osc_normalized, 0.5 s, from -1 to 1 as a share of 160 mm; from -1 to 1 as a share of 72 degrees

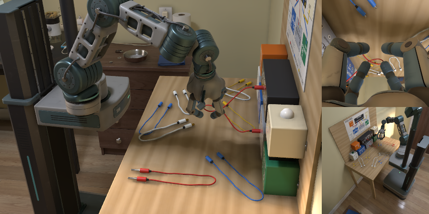R 508 -105 953, -1 42 -91, -72 62 29, 38, tips 0 -29 157, 29 0 157, 0 28 158, -28 0 158. Base. Camera 676 -1212 1551, -24 85 -47, 97 25 -5

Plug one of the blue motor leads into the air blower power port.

[0.065, -0.249, -0.418, 0.116, 0.034, 0.377, 0.52, 0.000, 0.000, 0.000, 0.000, 0.000, 0.000, 0.000, 0.000, 0.000, 0.000, 0.000, 0.000, 0.000, 0.000, 0.000]
